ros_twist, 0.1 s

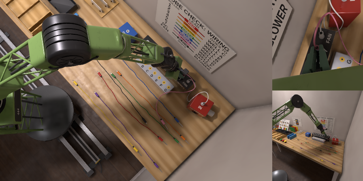R 1085 8 94, 54 -24 -81, -42 -91 0, 11. Camera 826 -223 1188, -1 17 -99, 99 -14 -3

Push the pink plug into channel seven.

twist: {linear: {x: 0.000, y: 0.000, z: 0.000}, angular: {x: 0.00, y: 0.00, z: 0.00}}
gripper: {position: 0.000}
